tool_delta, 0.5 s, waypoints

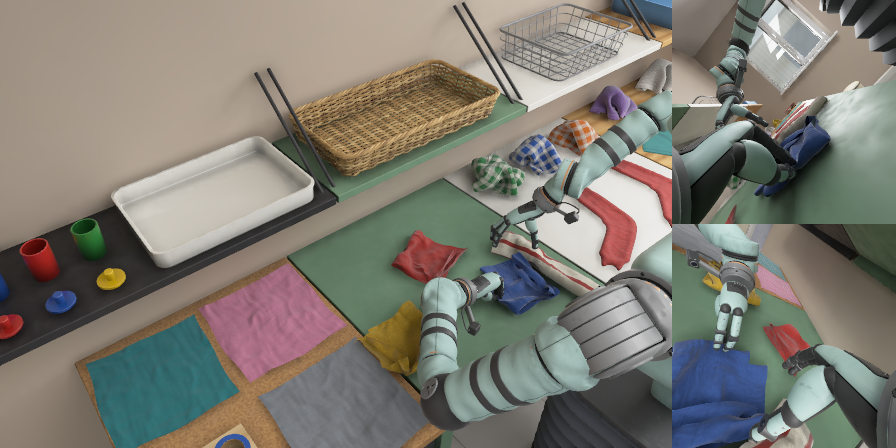R 383 944 1025, 0 100 -10, -98 1 18, 77, tips 13 -6 104, 18 84 105, 3 84 105. L 330 1009 921, 44 84 31, -68 54 -49, 0, tips 9 -34 104, 16 -42 105, 2 -43 107. Base. Camera 1028, -3 65 76, 100 4 0

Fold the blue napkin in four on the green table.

R504512501500499486456t500524500i500476500m500477500 L500500500t505481493i501512496m503508495 B500500500
